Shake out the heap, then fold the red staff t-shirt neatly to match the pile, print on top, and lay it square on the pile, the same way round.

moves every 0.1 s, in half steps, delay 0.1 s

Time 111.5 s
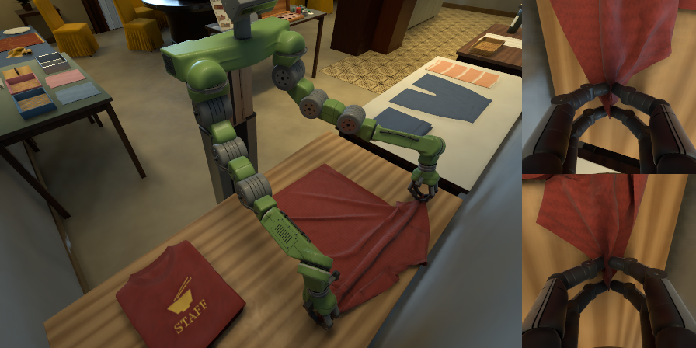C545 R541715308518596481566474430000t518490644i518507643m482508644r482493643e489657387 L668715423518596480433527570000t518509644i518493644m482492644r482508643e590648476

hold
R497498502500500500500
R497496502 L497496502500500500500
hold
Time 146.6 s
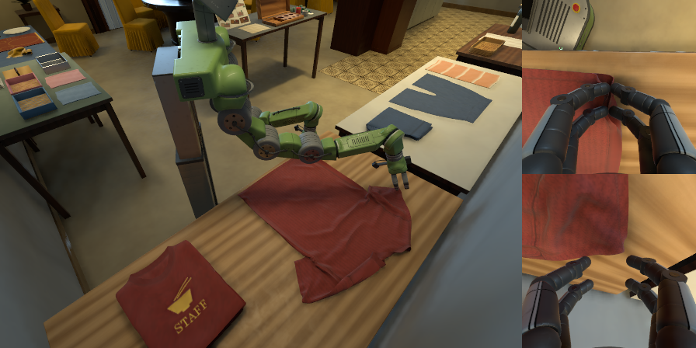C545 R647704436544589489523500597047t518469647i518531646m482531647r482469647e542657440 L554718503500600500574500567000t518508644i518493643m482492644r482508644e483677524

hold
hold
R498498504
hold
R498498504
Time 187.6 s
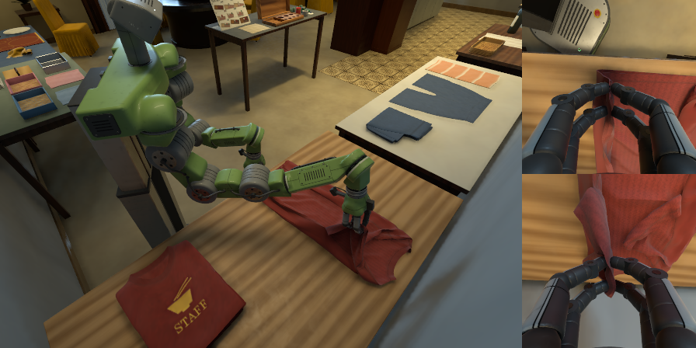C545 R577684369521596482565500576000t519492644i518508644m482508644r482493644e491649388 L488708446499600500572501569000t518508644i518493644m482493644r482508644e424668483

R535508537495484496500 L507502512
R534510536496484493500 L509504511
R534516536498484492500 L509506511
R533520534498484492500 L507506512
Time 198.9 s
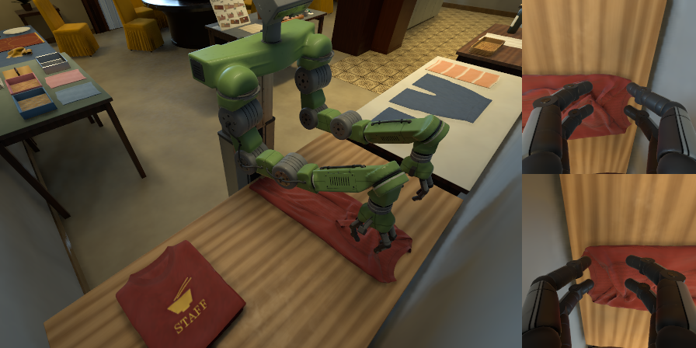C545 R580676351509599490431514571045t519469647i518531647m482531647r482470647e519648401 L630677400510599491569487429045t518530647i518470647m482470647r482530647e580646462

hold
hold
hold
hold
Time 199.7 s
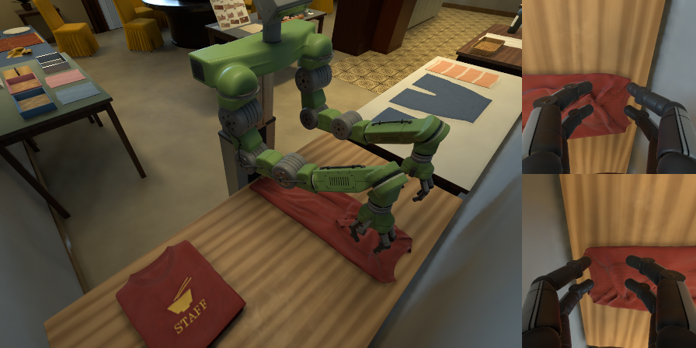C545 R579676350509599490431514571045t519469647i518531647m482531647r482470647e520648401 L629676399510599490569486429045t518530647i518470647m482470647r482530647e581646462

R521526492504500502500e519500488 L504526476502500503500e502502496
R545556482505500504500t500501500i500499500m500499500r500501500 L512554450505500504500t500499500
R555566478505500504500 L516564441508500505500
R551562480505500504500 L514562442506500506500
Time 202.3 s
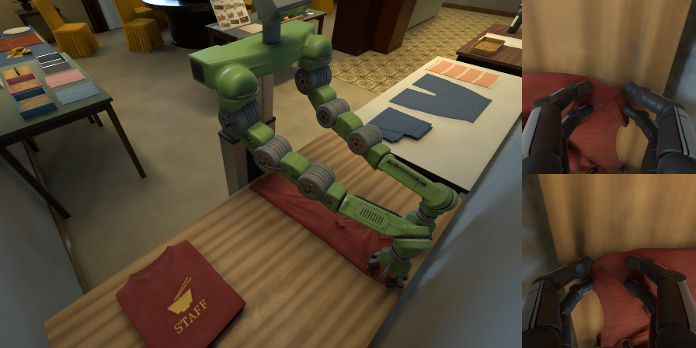C545 R600719341500600500431500572043t519470647i518529646m482529646r482470647e539648388 L636719376500600500569500428043t518529647i518470647m482470647r482530647e593647440

R498502504t500509498i500489498m500488498r500513497 Lt500498500i500502500m500502500r500498500
Rt500502500i500499500m500499500r500502500 Li500501500m500502500r500499500
Rt500498501i500501501r500497501 Lt500501500
Rt500499501i500500501m500501501r500497501 Lt500498500i500503500m500502501r500497500
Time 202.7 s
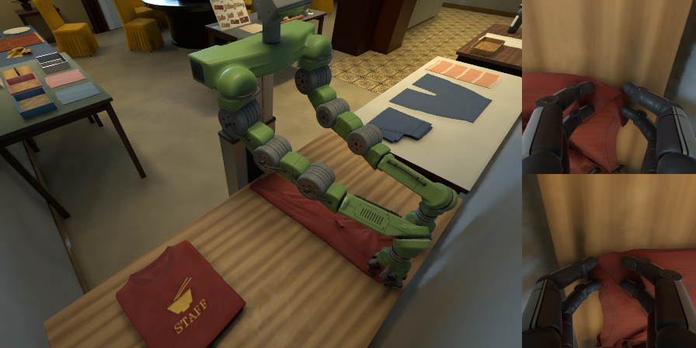C545 R600719341500600500431500572032t519476646i518524646m482524646r482478646e539648388 L636719376500600500569500428038t518527647i518473647m482472646r482527647e593647440

R497502502i500501501m500501501r500501500 Lt500497499i500503499m500502500r500497499
Rt500505498i500495499m500495499r500508498 Lt500492498i500511497m500510498r500489497
Rt500508497i500490497m500490497r500513496 Lt500499500i500501500m500504500r500499500
Rt500509497i500487496m500487496r500514496 Lt500496499i500507499m500507499r500493499
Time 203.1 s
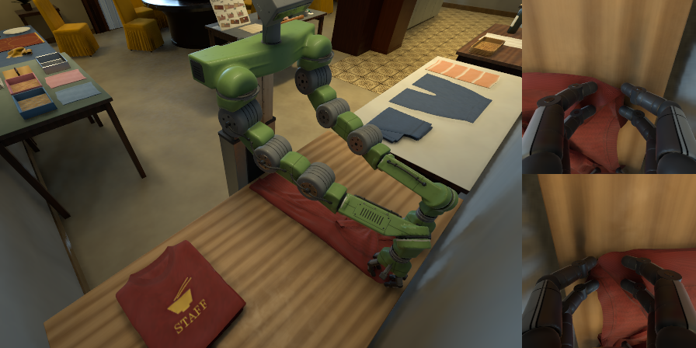C545 R600719341500600500431500572030t519478646i518523646m482523646r482479646e539648388 L636720377500600500569500428027t518521646i518479645m482476646r482521645e593647440

Rt500513496i500481493m500481493r500519493 Lt500501501i500499501m500499501r500501501
R498500504500500500500t500512496i500482494m500483494r500517494 L499502503t500499500i500502500m500503500r500497500
R498500504t500507499i500492498m500492498r500508498 Lt500492497i500512496m500513496r500488496
Rt500501501i500501502m500497501r500503500 L498502504t500500501i500499501m500503501r500501501
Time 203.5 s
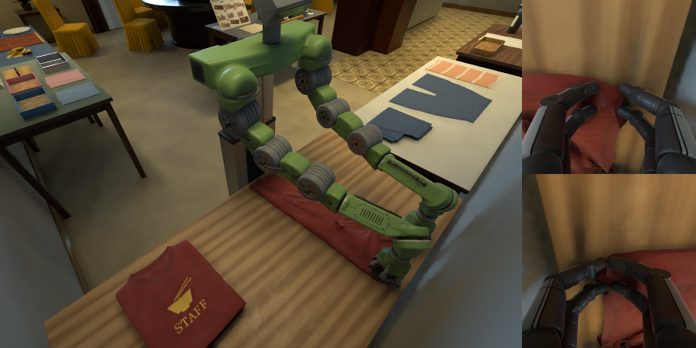C545 R600720341500600500431500572000t519490642i518506640m482509642r482493642e539648388 L636720376500600500569500428025t518521646i518480646m482476646r482520646e593647440

Rt500499502i500503503m500500502r500500501 Lt500502501
Rt500498502i500504503m500501502r500499501 Li500492502m500496502r500507502
Ri500504503m500502502r500498502 Lm500497502r500504501
Rm500502501 Lt500499500i500501500m500500501r500497499
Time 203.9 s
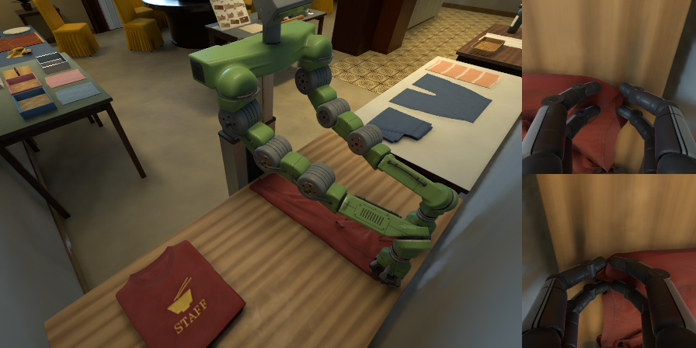C545 R601720341500600500431500572005t519489645i518509643m482510644r482492644e539648388 L636720376500600500569500428025t518521646i518480646m482481646r482522647e593647440

Rt500497501i500505502m500504502r500496502 Lt500492497i500513496m500510497r500486495
Rt500494501i500508502m500507502r500492502 Lt500484494i500523491m500521492r500475490
Rt500494501i500508502m500508502r500491501 Lt500482493i500526489m500526489r500473488
Ri500508502m500508502r500493501 Lt500506503i500490504m500492503r500508504
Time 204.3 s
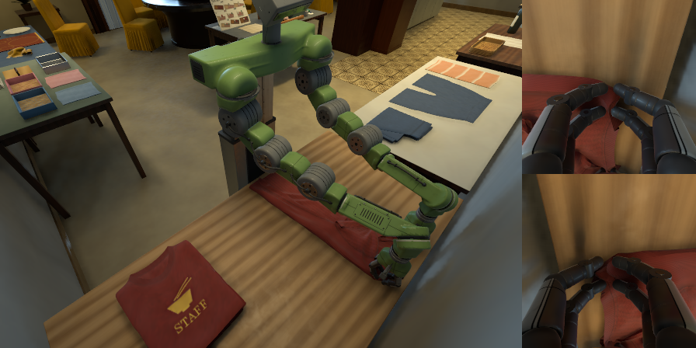C545 R601720341500600500431500572013t519484646i518513645m482513645r482487646e539648388 L636720376500600500569500428000t518510643i518494641m482491642r482508642e593647440

Rt500498501i500507502m500507502r500494501 Lt500510505i500485506m500488505r500513506
Rt500501500i500501501m500500501r500501500 Lt500505503i500494504m500496503r500504503
Rt500507498i500491498m500490497r500510497 Lt500496499i500507498m500505499r500493498
Rt500501500i500501501m500499500r500501500 L496502505t500490496i500515494m500512496r500485494
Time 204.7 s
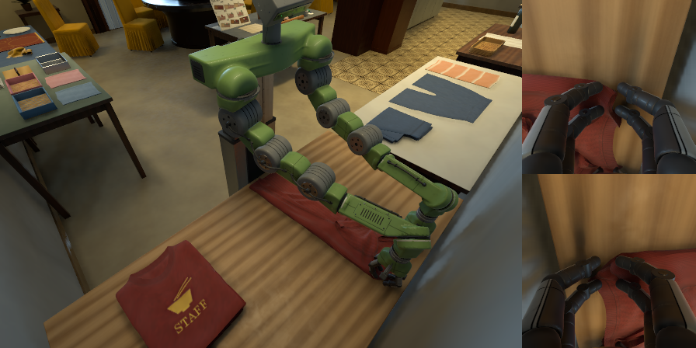C545 R601720341500600500431500572018t519482646i518516646m482516646r482483646e539648388 L636720376500600500569500428017t518517647i518485646m482487645r482516647e593647440

Rt500506498i500492497m500491497r500509497 Lt500500501i500497501m500496502r500502501
R498502501t500499502i500502502m500502502r500498502 Lt500503502i500495503m500495503r500503502
Rt500502500i500498500m500498500r500502500 Lt500499500i500502501m500503500r500495499
Rt500509496i500487495m500487494r500513494 L498502504t500490495i500515494m500513495r500484493
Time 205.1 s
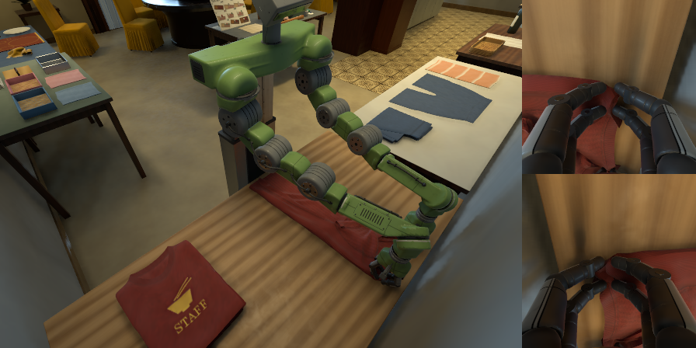C545 R601720341500600500431500572009t519486646i518511645m482511645r482488645e539648388 L636720376500600500569500428011t518514647i518488646m482489645r482513646e593648440

Rt500518491i500476488m500475487r500525487 Lt500500501i500498501m500497502r500501501
Rr500522489 Lt500503502i500496502r500503501
R497500502t500521489i500471482m500469481r500531481 Lt500496499i500507498m500507498r500491497
Rm500470481 Lt500485493i500521490m500519491r500478489
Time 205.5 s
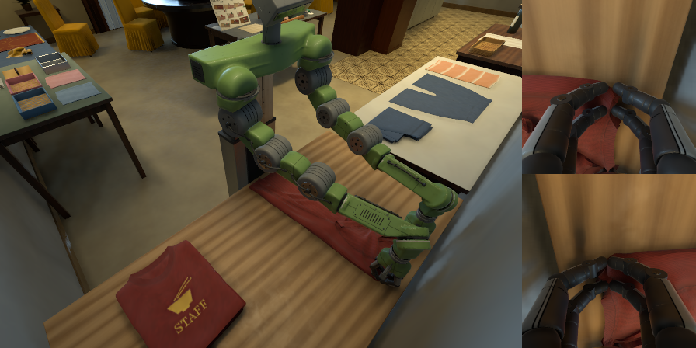C545 R601720341500600500431500572000t519491644i518506643m482507644r482492644e539648388 L636720376500600500569500428006t518512646i518491646m482491645r482511646e593647440

Ri500472483r500530482 Lt500482491i500525486m500524488r500473486
Rt500522487i500469480m500467479r500533479 L498502504t500483491i500525485m500525486r500473484
Rt500525484i500465475m500464474r500537474 Lt500474484i500536473m500536475r500462473
Rt500526484i500464474m500463473 L498502504t500472483i500538471m500538473r500460471
Rr500538473 Lt500472482m500538472r500460470
Li500539470
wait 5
R493492507 L494492509
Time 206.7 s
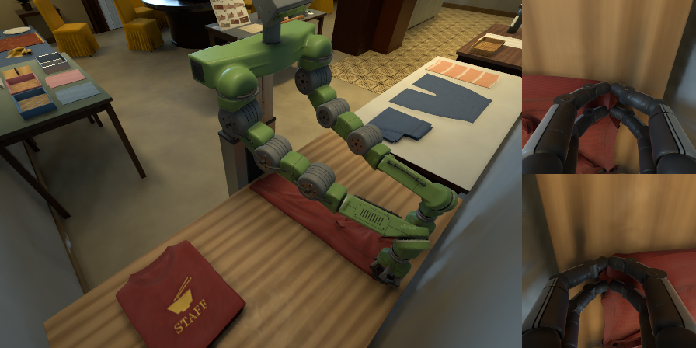C545 R601720341500600500431500572000t519492644i518507643m482507644r482492644e539648388 L636720376500600500569500428000t518508645i518494645m482493644r482508645e593647440

R488480512 L490482513
R486474516 L487474517r500460470
R484470517 L484470519
R483470518e488512512 L482470520
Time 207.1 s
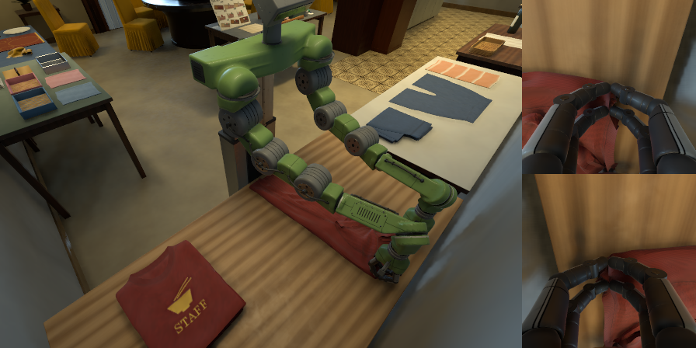C545 R599716343500600500431500572000t519492644i518507643m482507644r482492644e537651390 L634716378500600500569500428000t518508645i518495645m482493644r482508645e591650442

R483470518e490516511 L482472520
R480470521497500499500 L482472520499500498500
R479470523495500496500 L480472521495500496500e483528522
R476468526494500494500 L475468525494500494500
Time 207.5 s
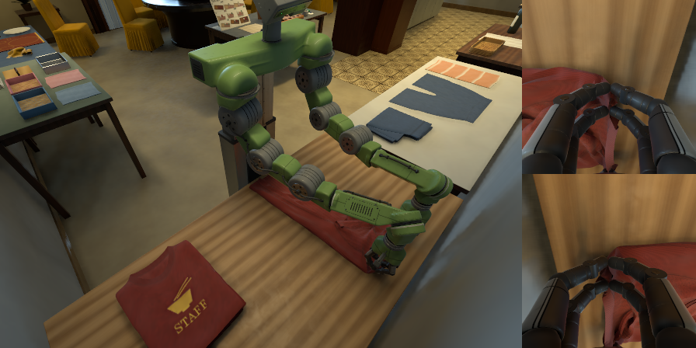C545 R595710347501600498431502572000t519492644i518507643m482507644r482492644e533655394 L631710382501600499569498428000t518508645i518495645m482493644r482508645e587652447

R475466527494500494500 L475466527494500494500
R471466529494500494500 L474466530494500494500
R469464530494500494500 L472464531494500494500
R469464533495500496500 L469464533494500494500
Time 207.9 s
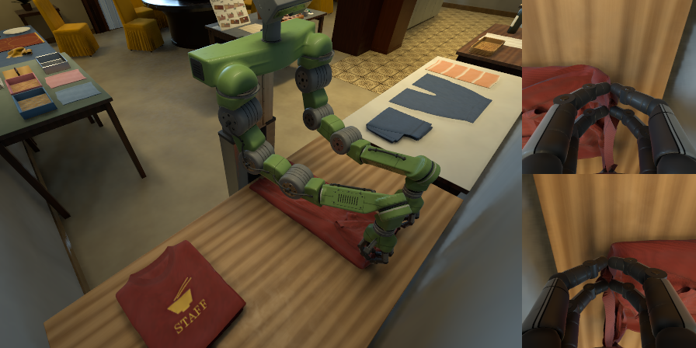C545 R589703352507600493431510572000t519492644i518507643m482507644r482492644e526661400 L625703388507600493569491428000t518508645i518495645m482493644r482508645e581659454

R467464534495500496500 L467464534494500494500
R465462538494500494500 L465462535495500496500
R466464537494500494500 L467464534495500496500
R479476523 L480478521
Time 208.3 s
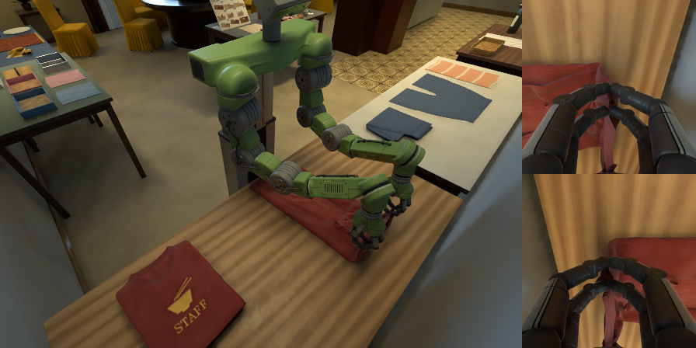C545 R582694360512599488432517571000t519492644i518507643m482507644r482492644e518663407 L618695395511599488568484429000t518508645i518494645m482493644r482508645e575662463

L493492507
R500500500
hold
hold
